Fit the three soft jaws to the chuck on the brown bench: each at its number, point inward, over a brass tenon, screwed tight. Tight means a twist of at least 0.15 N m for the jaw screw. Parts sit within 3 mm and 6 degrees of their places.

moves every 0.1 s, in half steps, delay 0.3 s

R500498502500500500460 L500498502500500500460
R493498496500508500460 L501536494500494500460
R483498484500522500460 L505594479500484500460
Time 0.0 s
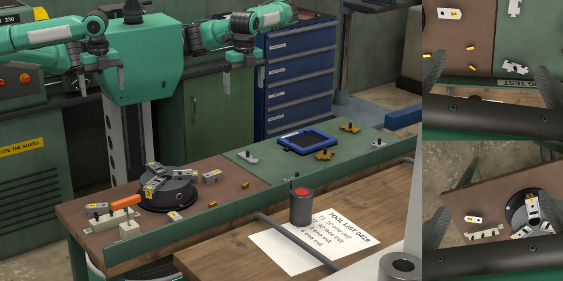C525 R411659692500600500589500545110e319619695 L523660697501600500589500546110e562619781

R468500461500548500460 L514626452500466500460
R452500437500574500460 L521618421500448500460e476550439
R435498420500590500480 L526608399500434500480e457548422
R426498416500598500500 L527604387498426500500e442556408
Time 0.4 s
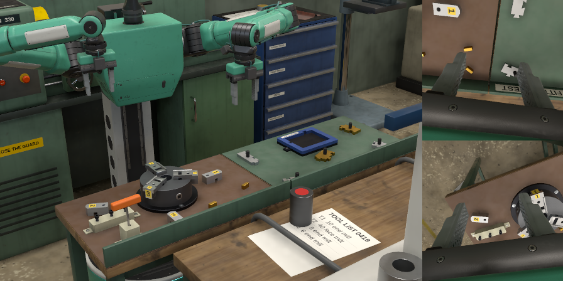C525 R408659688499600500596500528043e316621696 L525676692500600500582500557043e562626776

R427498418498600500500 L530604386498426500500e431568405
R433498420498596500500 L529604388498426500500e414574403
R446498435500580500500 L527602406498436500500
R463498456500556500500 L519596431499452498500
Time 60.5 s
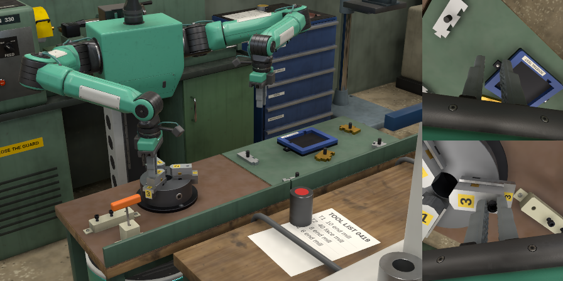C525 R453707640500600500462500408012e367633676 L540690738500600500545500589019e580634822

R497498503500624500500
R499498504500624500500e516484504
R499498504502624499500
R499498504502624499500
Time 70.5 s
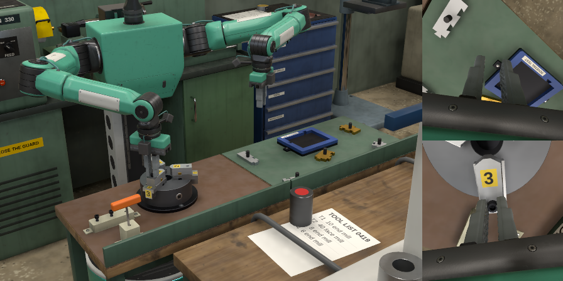C525 R453707640500600500587500451011e366639675 L540690738500600500545500589019e580634822

R498498501500624500500
R498498501500622500500e507486504
R497498503500624500500
R497498503500624500500
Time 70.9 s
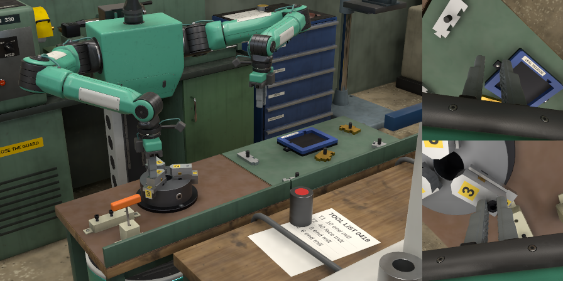C525 R453707640500600500506500400011e366636675 L540690738500600500545500589019e580634822

R497498503500622500500e510488502
R497498503500622498500
R499498504500624498500
R499498504502624500500e513482505
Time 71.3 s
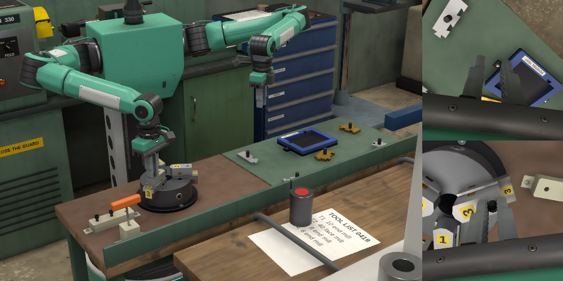C525 R452708640500600500426500433011e367632676 L540690738500600500545500589019e580634822

R499498504502622500500
R499498504500622500500
R499498504500622500500
R499498504500624498500
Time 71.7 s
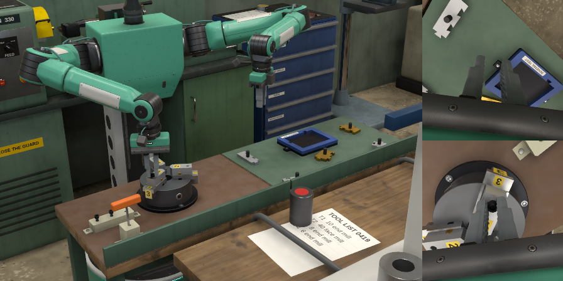C525 R452708640500600500401500517011e369628677 L540690738500600500545500589019e580634822

R499498504500622498500e517480506
R499498504500606498510
R499498504500524500508
R500496502500434500500
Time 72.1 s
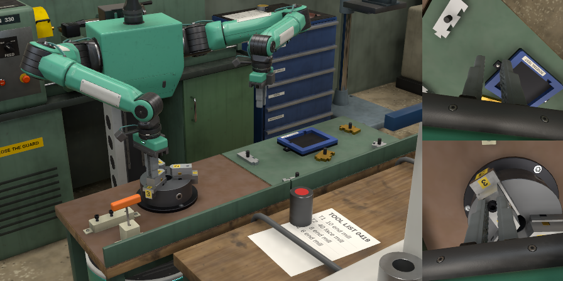C525 R452708640500600499452500588011e370624678 L540690738500600500545500589019e580634822

R498498500500386500500
R496500499500378500500
R496498501500376500500e498522493
R498498501500378500500
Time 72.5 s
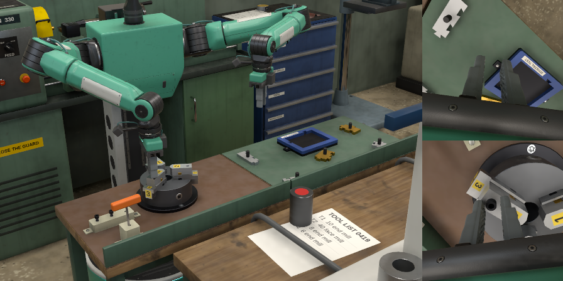C525 R453707641500600500450500587019e370626677 L540690738500600500545500589019e580634822

R500498502498378500500
R498500501498376500500
R496498501498376500500e499516496
R498498501500376500500
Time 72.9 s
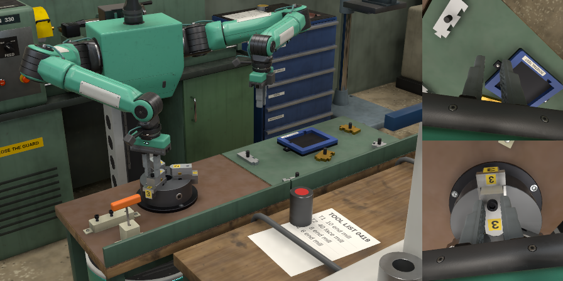C525 R452707640500600500403500526019e369629677 L540690738500600500545500589019e580634822

R500498502500376500500
R498500501500376500500
R498498501498378500500
R498498501498378500500e500512498
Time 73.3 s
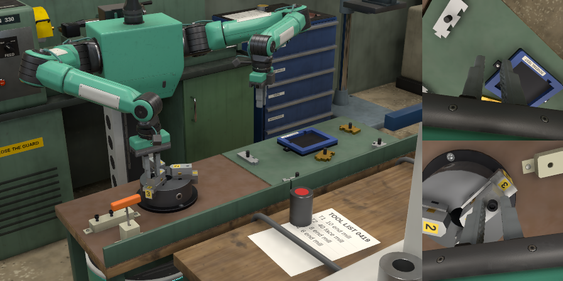C525 R452707640500600500427500432019e367633675 L540690738500600500545500589019e580634822

R498498501500378500500
R498498501500376500500
R498498501500378500500
R498498501500378500500e507510498
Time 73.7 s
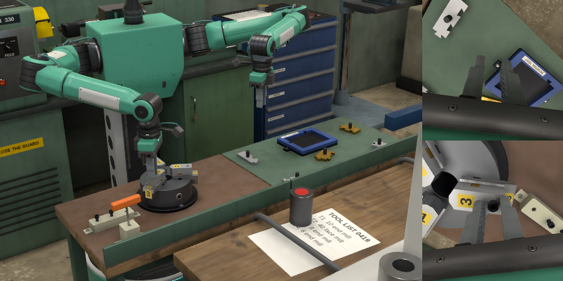C525 R452707640500600500508500400019e366636675 L540690738500600500545500589019e580634822

R498498501498378500500
R498498501498378500500
R498500501500378500500
R500500502500378500500e509508498
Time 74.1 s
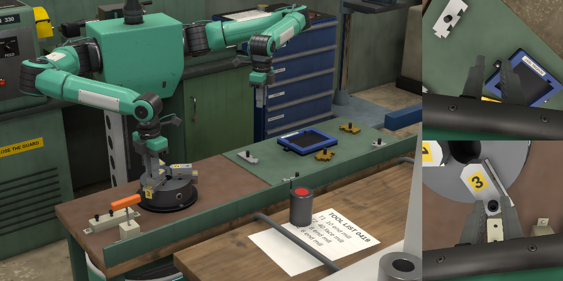C525 R452707640500600500583500444019e365639675 L540690738500600500545500589019e580634822

R498498501498376501500
R500496502498384501500
R498498501500428500500
R498498501500474500500
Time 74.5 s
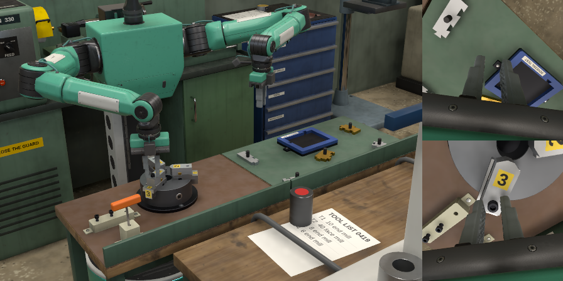C525 R452708640500600500595500530019e365640674 L540690738500600500545500589019e580634822

R498500501500496500500
hold
R500498502500508500480
R498498501500548500500
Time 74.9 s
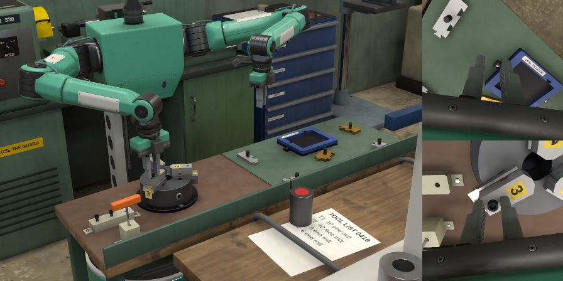C525 R452707640500600500574500568019e365641674 L540690738500600500545500589019e580634822

R498498501500592500500
R498498501500614498500e504492501
R498498501500618498500
R498498501500618500500
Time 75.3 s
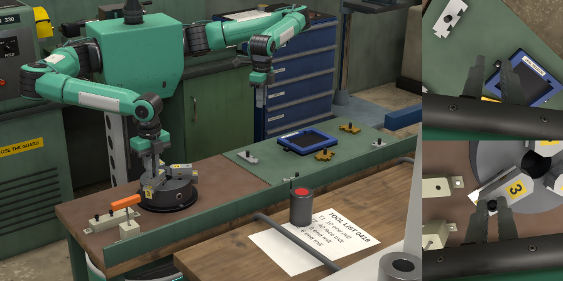C525 R452708640500600500587500549011e365641674 L540690738500600500545500589019e580634822

R498498501500618500500
R498498501500618498500e508486502
R498498501500620498500
R498498501500620500500
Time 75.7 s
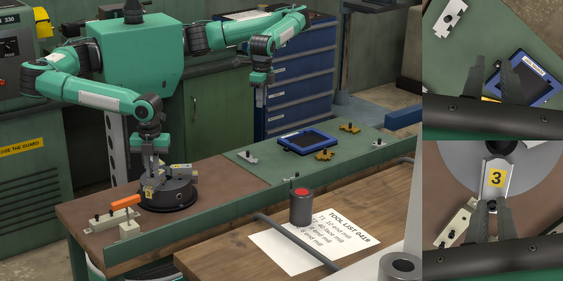C525 R452708640500600500594500466011e366639674 L540690738500600500545500589019e580634822

R498498501500618500500
R500498502500616498500
R500498502500618498500e508488502
R500498502500620498500
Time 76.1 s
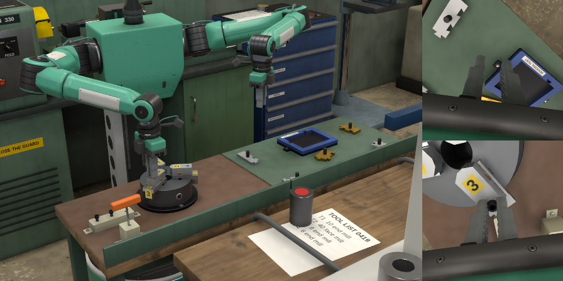C525 R452708640500600500535500406011e366636675 L540690738500600500545500589019e580634822

R500498502500618500500
R500498502502618500500
R500498502500618498500e510488502
R500498502500618498500
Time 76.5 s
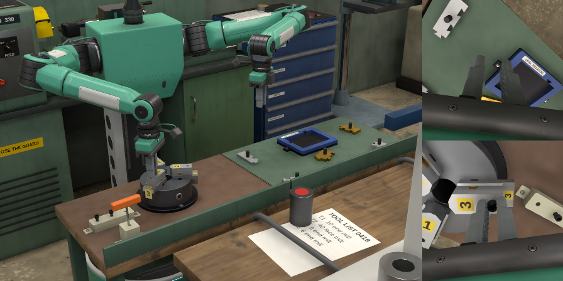C525 R452708640500600500461500408011e367634675 L540690738500600500545500589019e580634822

R500498502500618498500
R500498502500618498500e512486503
R500498502500620498500
R500498502500618498500
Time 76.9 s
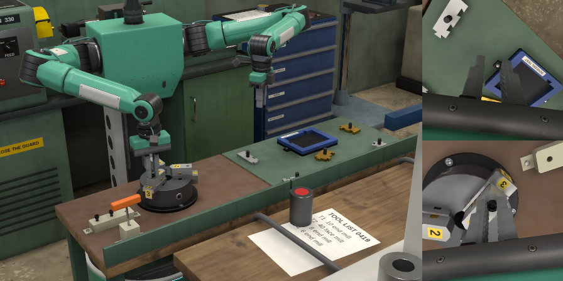C525 R452708640500600500402500479011e368631676 L540690738500600500545500589019e580634822

R500498502500614498500
R500498502500602498500e513482505
R500498502500584498500
R500498502500560500500
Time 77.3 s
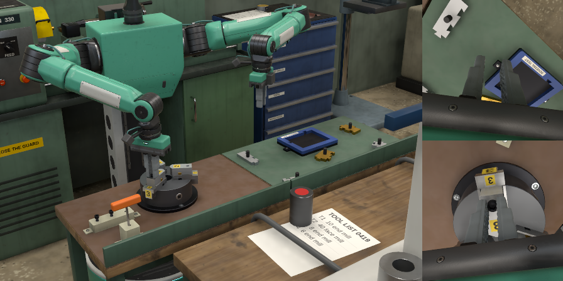C525 R452708640500600500421500561011e369627677 L540690738500600500545500589019e580634822

R498498501500540500500
R498498501500522500500
hold
hold
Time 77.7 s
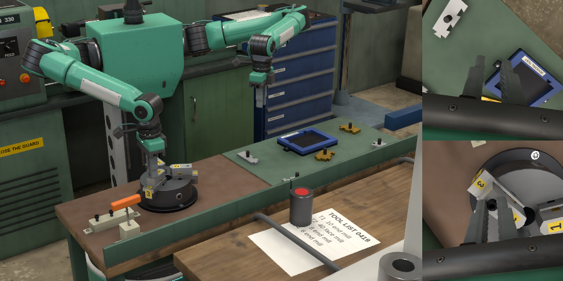C525 R453708640500600500462500593012e371624678 L540690738500600500545500589019e580634822

R496498501500500500511
hold
hold
hold
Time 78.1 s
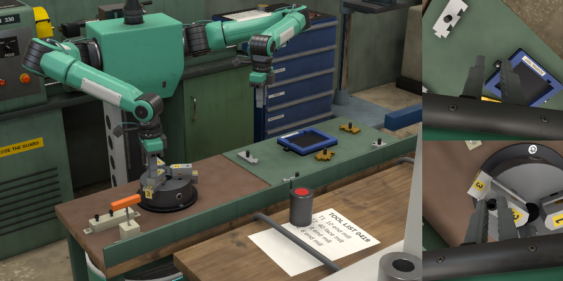C525 R453708640500600500468500595013e371624678 L540690738500600500545500589019e580634822

R500496502
R500482502
R498468501
R494470501500498500500
R488480497500490500503
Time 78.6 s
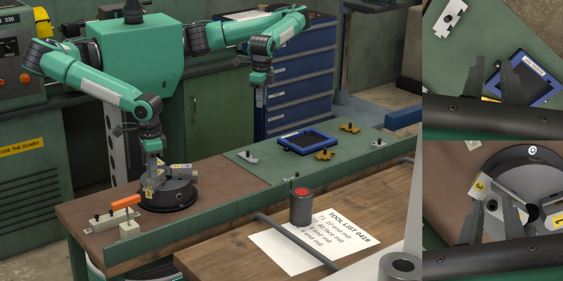C525 R453707640500600500468500595023e371623678 L540690738500600500545500589019e580634822

R471490483500466500500
R450496469500442500500
R430506456500418500500
R420512450500404500500
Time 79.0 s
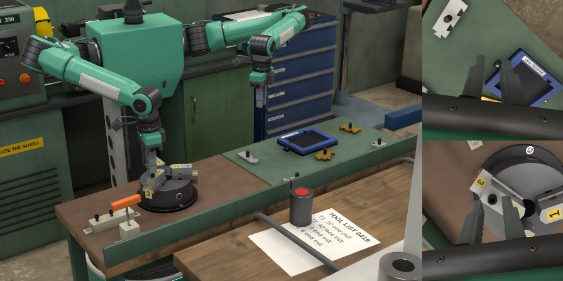C525 R451702640500600500462500593026e368622679 L540690738500600500545500589019e580634822

R416524447500398500500
R415534444498396500500
R417542445498396500500e462542497
R418542447498398500500e470538497
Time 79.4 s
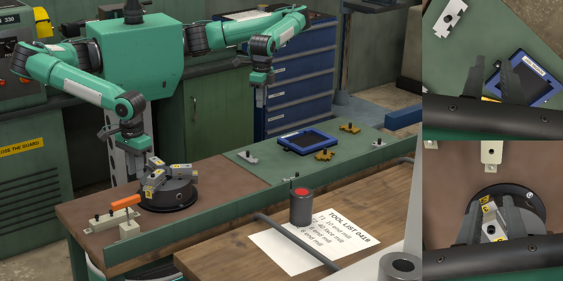C525 R437704630500600500416500554026e357629677 L540690738500600500545500589019e580634822

R429540454500410500500e480536497
R441538463498426501500
R464528479498454501500
R483516492500478500500
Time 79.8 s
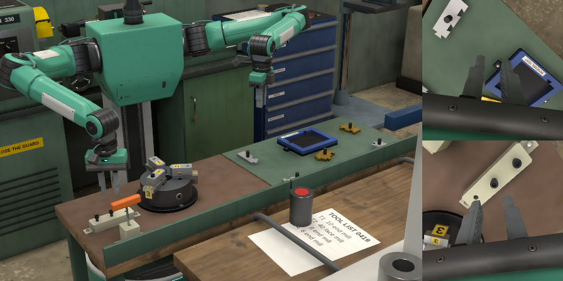C525 R420713618500600500401500483026e349637677 L540690738500600500545500589019e580634822

R494506499500492500500
hold
hold
hold
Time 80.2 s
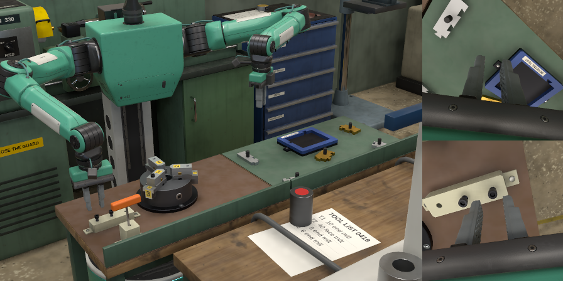C525 R413719613500600500411500455026e347641677 L540690738500600500545500589019e580634822

hold
hold
R501498504
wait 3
R500508500
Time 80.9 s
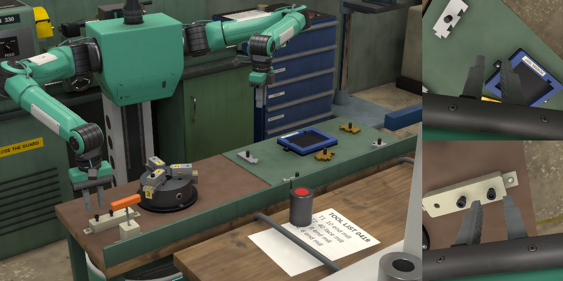C525 R413719614500600500411500455026e347640677 L540690738500600500545500589019e580634822

R500518500
R500524500
R500524500
R500520502
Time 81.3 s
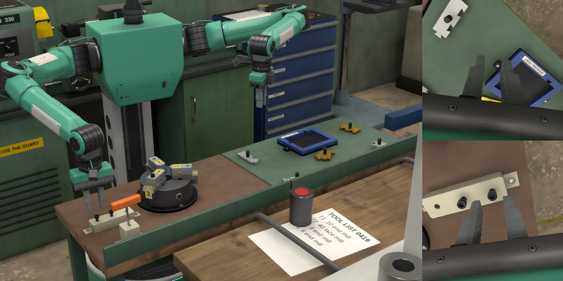C525 R413721613500600500411500455026e348642677 L540690738500600500545500589019e580634822

R500514502
R500506502
R500502502
R500500502
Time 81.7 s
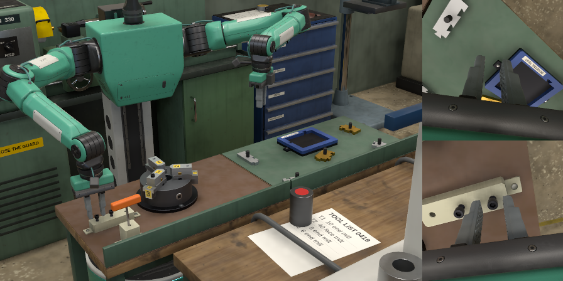C525 R414725613500600500411500455026e348643676 L540690738500600500545500589019e580634822

R500500502500500500483
hold
hold
hold
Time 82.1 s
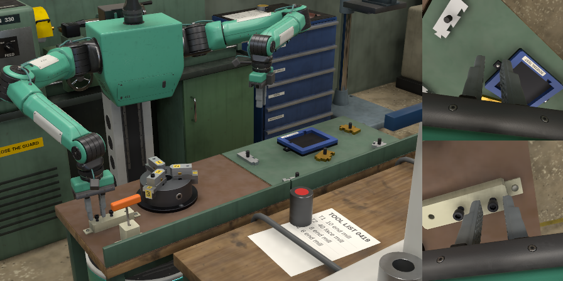C525 R414726613500600500411500455024e349644676 L540690738500600500545500589019e580634822

hold
R498498501500500500497
R498498501500500500497
R500498502500500500497
R500498502500500500497
R500488502498500500497
R499468504498500500497
R501440506500496500497
R502410509500488500497
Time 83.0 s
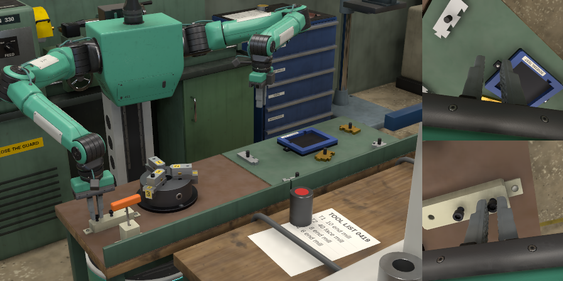C525 R414726613500600500411500455012e348644676 L540690738500600500545500589019e580634822

R509392521500468500497
R520386536500440500497e498450510
R529406548500416500497
R534436554500404500497
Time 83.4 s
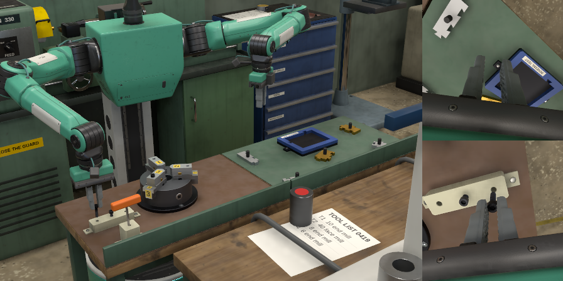C525 R414712614500600499414500449012e346637678 L540690738500600500545500589019e580634822

R534466556500398500505
R534486556500396500500
R534498556500396500500e509498498
R535500558500396500500
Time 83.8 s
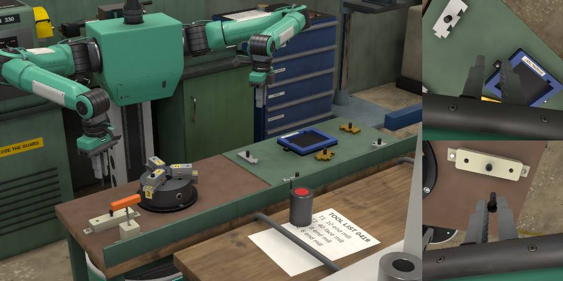C525 R421695624500600499460499408012e344631680 L540690738500600500545500589019e580634822

R535498558500396500500
R535498558500396502500
R535498558500396502500
R536498556500396500500e520502495
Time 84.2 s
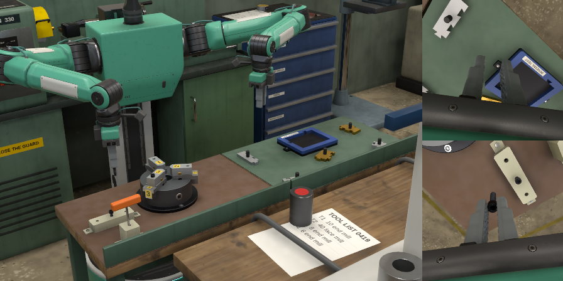C525 R427694634500600499525499403011e345630680 L540690738500600500545500589019e580634822

R536500556502394500500e520502495
R533498558500396500500e522506493
R533498558500396500500e522508493
R534498556500396500500e526504494
